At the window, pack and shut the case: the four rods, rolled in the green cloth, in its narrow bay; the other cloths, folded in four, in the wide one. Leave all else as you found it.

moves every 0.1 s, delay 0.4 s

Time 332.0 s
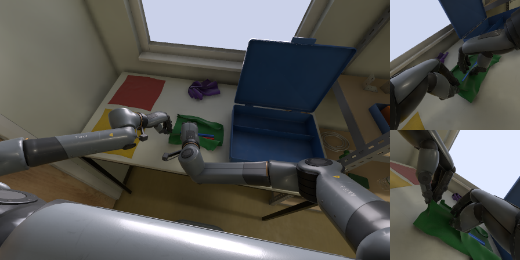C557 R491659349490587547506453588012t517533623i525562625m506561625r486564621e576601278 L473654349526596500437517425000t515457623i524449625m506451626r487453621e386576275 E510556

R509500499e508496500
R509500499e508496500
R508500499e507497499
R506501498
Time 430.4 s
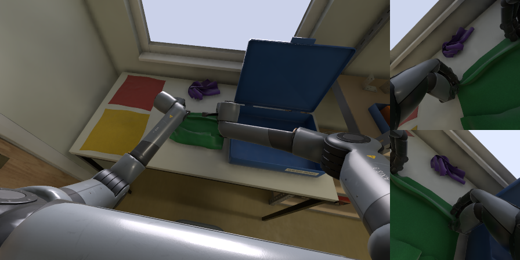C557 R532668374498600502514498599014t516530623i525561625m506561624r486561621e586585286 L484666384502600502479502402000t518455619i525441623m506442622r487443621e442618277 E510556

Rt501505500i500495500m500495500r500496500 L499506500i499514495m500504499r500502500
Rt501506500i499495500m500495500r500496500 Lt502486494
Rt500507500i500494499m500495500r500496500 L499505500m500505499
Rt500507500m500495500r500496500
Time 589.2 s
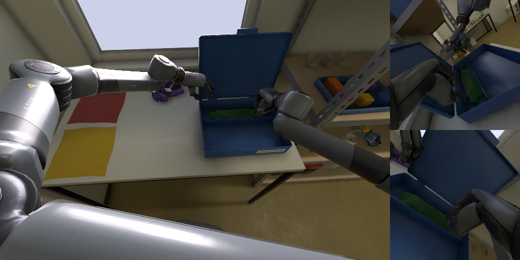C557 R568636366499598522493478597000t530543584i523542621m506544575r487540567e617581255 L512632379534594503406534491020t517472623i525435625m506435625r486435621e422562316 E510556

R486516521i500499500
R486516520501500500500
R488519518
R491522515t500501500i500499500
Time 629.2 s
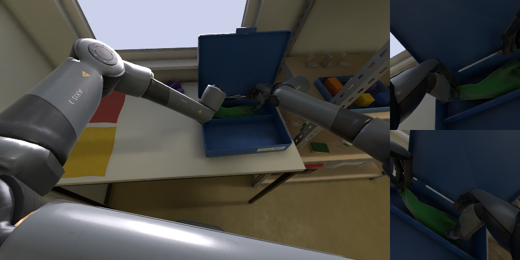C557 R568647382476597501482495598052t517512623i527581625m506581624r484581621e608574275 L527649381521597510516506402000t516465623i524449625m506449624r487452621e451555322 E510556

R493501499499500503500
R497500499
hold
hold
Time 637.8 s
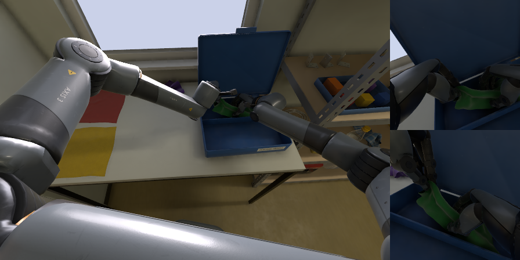C557 R550660382459591504493493600024t517526624i525566625m506568624r486568621e599586276 L529641385533593517510514401000t516465623i524449625m506449624r487452621e444555322 E510556

Rt500503500i499495500m500495500
Rt499505500i499494500m500495500
Rt499505500i499494500m500495500
Rt500505500i499494500m500495500
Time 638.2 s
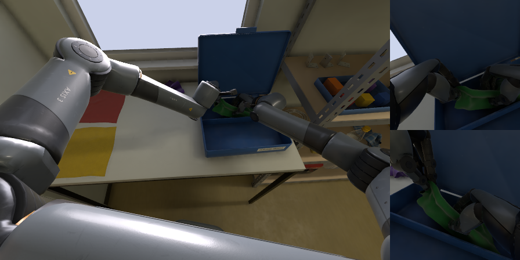C557 R550660382459591504493493600014t517531623i525561625m506563624r486564621e599586276 L529641385533593516510514401000t516465623i524449625m506449624r487452621e444555322 E510556

Rt500506500i499493499m500495500
Rt500507499i499493498m500495500
Rt500508499m500494500
Rt500503499i500496499m500494500
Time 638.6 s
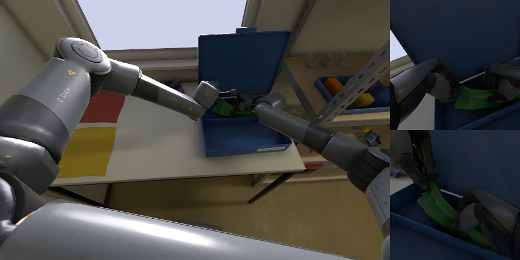C557 R550660382459591504493493600005t517535624i524555625m506558625r486566621e599586276 L529641385533593517510514401000t516465623i524449625m506449624r487452621e444555322 E510556

Rt501507498i500495498m500497498
Rt501512496i499492497m500496497r500499500
Rt502517495i499490496m500496497
Rt502517495i499489496r500498499
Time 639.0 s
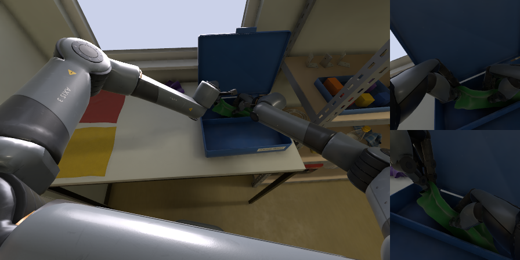C557 R550659382459591504493493600001t516536625i524553626m506553626r486566621e599586276 L529641385533593517510514401000t516465623i524449625m506449624r487452621e444555322 E510556

hold
R499501500
hold
R499502499
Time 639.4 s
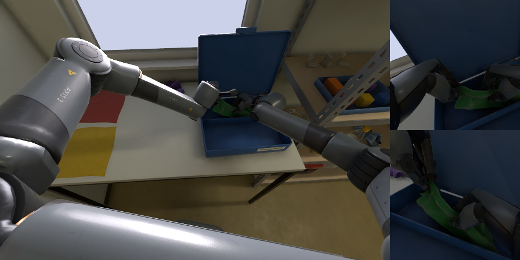C557 R550660382459591504493493600000t516536625i524553626m506553626r486565621e599586276 L529641385533593516510514401000t516465623i524449625m506449624r487452621e444555322 E510556

hold
R500502499
hold
R500502499
hold
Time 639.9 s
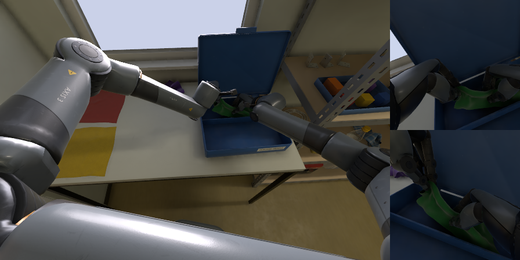C557 R549660382459591504493493600000t516536625i524553626m506554626r486564620e599586276 L529641385533593517510514401000t516465623i524449625m506449624r487452621e444555322 E510556

hold
hold
Rr500501501
hold
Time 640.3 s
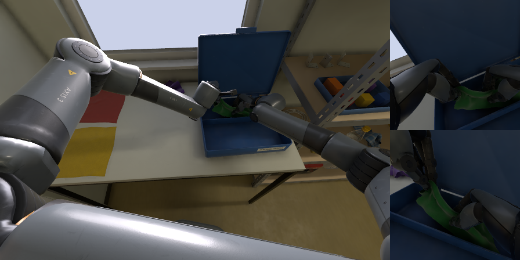C557 R549660382459591504493493600000t516537625i524553626m506554626r486564620e599586276 L529641385533593517510514401000t516465623i524449625m506449624r487452621e444555322 E510556

hold
Rr500500501
hold
Rr500499500
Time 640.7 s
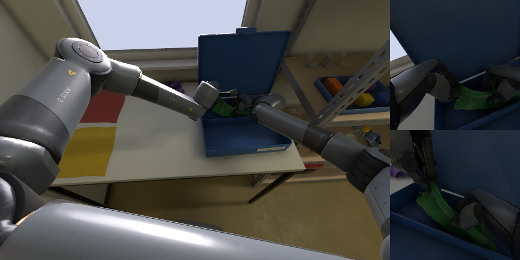C557 R549660382459591504493493600000t516537625i524553626m506554626r486564620e599586276 L529641385533593517510514401000t516465623i524449625m506449624r487452621e444555322 E510556

Rr500499500
hold
hold
Rr500499500
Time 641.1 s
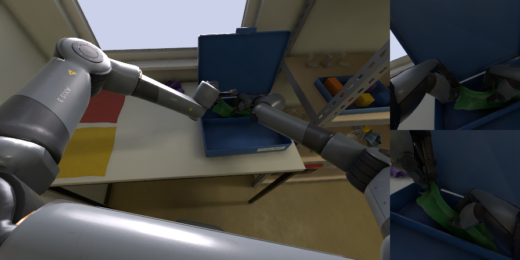C557 R549660382459591504493493600000t517537625i524553626m506554626r486563621e599586276 L529641385533593517510514401000t516465623i524449625m506449624r487452621e444555322 E510556

hold
hold
hold
hold
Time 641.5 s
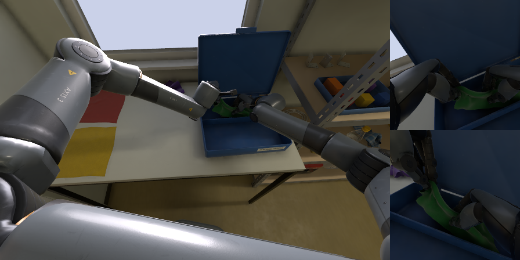C557 R549660382459591504493493600000t517537625i524553626m506554626r486562621e599586276 L529641385533593517510514401000t516465623i524449625m506449624r487452621e444555322 E510556

hold
hold
hold
hold
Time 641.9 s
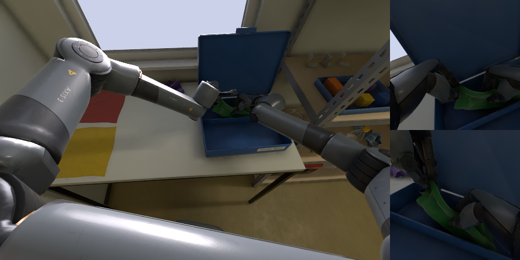C557 R549660382459591504493493600000t517537625i524553626m506554626r486562621e599586276 L529641385533593517510514401000t516465623i524449625m506449624r487452621e444555322 E510556

hold
hold
hold
hold
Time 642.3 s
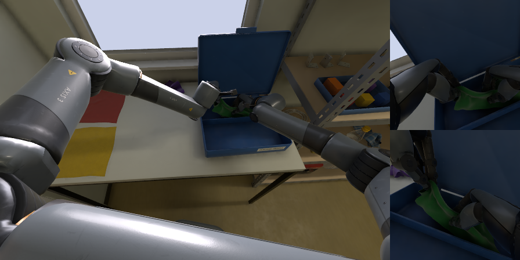C557 R549660382459591504493493600000t517537625i524553626m506554626r486562620e599586276 L529641385533593517510514401000t516465623i524449625m506449624r487452621e444555322 E510556

hold
hold
hold
hold
hold
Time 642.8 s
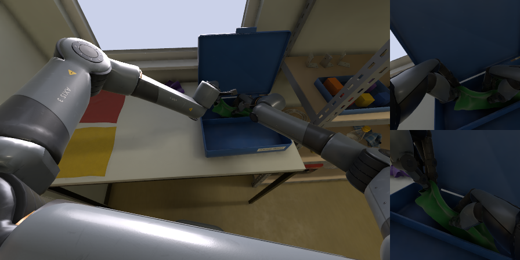C557 R549660382459591504493493600000t517537625i524553626m506554626r486561620e599586276 L529641385533593517510514401000t516465623i524449625m506449624r487452621e444555322 E510556

hold
hold
hold
hold
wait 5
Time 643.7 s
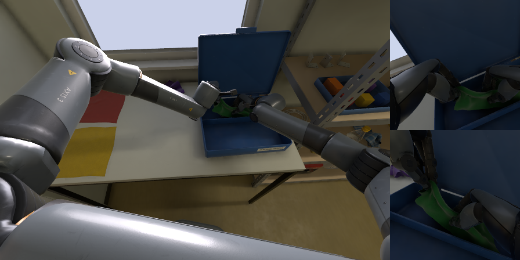C557 R549660381459591504493493600000t517537625i524553626m506554626r486561620e599586276 L529641385533593517510514401000t516465623i524449625m506449624r487452621e444555322 E510556

hold
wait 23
R500500499500500499500t502518494i499488496m500493497r500499500
R500499499t503525491i499484494m500491496 Lt504475490
R501498500t503526490r500498500 Lt504476491i499515494m500507497
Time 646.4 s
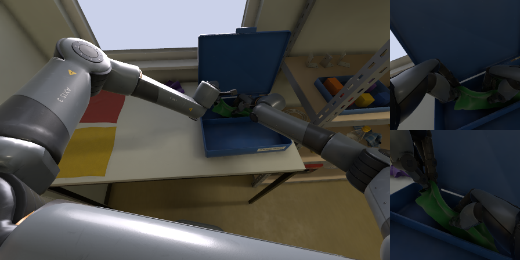C557 R549660381459591504493493600000t517537625i524553626m506554626r486561620e599586276 L529641385533593517510514401000t516465623i524449625m506449624r487452621e444555322 E510556

R501496500500500499500i499484493
R500495500500500498500t503524491i499486494m500492496 Lt504477491i499514494
R500494499500500498500t502517494i499490496m500493496 Lt504476491i499514494m500508497
R500493500500501498500t502515495i499491497m500494497
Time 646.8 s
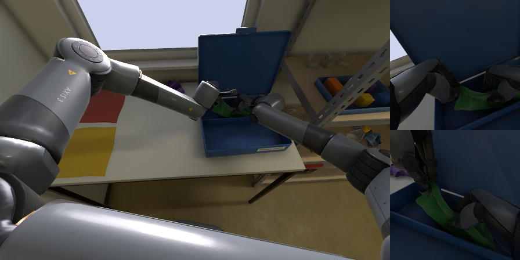C557 R549660381460591504494493600000t516536625i524552625m506554626r486561620e599587276 L529641385533593517510514401000t516465623i524450625m506449624r487452621e444555322 E510556

R500493500
R500494500500500498500
R500494500
R500493500501500499500 Lt504475491
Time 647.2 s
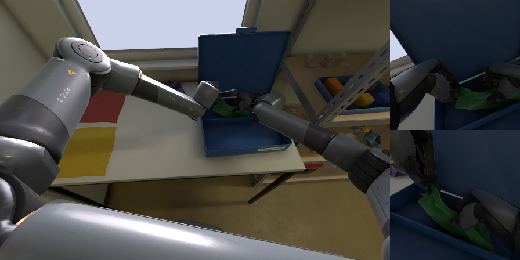C557 R550658381462592504494493600000t516537625i524552625m506554626r486559620e600586276 L529641385533593517510514402000t515466624i524451624m506450625r487452621e444555321 E510556

R500494500500500499500
R500496499500500499500
R500497500
hold
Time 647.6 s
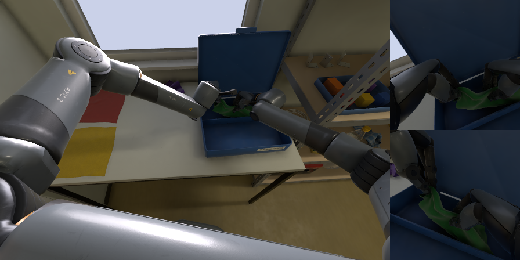C557 R550655381464593504494493600000t516536625i524552625m506554626r486559620e600586275 L529641385533593517510514401000t515466624i524451624m506450625r487452621e444555321 E510556

hold
hold
hold
hold
